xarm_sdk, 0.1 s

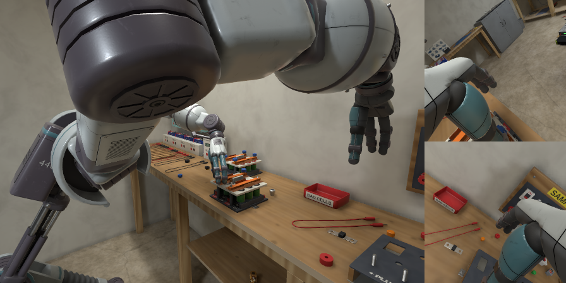R 582 -635 312, 0 0 -100, 100 0 0, 119, tips 21 -14 152, 30 130 154, 6 130 155. L 525 -128 121, -8 -17 -98, 46 87 -19, 113, tips 21 9 153, 34 -125 155, 9 -124 155. Base. Camera -54 -834 464, 60 77 -20, 78 -62 -3
right.set_servo_cartesian([582.3, -635.4, 312.2, 180.0, 0.1, 90.0])
right.set_gripper_position(850)
right.move_thumb(21.3, -13.6, 151.9)
right.move_index(30.0, 129.6, 153.6)
right.move_middle(5.7, 130.3, 154.5)
left.set_servo_cartesian([525.2, -127.9, 121.1, -169.3, 0.5, 152.0])
left.set_gripper_position(804)
left.move_thumb(21.0, 8.6, 153.3)
left.move_index(33.8, -124.5, 154.8)
left.move_middle(9.2, -124.2, 154.6)
base.move(0.0, 0.0, 0.0)

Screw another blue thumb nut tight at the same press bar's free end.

right.set_servo_cartesian([582.6, -636.6, 311.7, 180.0, 0.0, 90.0])
right.move_index(30.0, 129.5, 153.6)
right.move_middle(5.7, 130.2, 154.5)
left.set_servo_cartesian([533.7, -128.6, 121.1, -169.6, 0.4, 152.0])
left.set_gripper_position(802)
left.move_thumb(21.4, 8.6, 153.3)
left.move_middle(9.2, -124.7, 154.2)
base.move(-0.1, -0.1, 0.0)
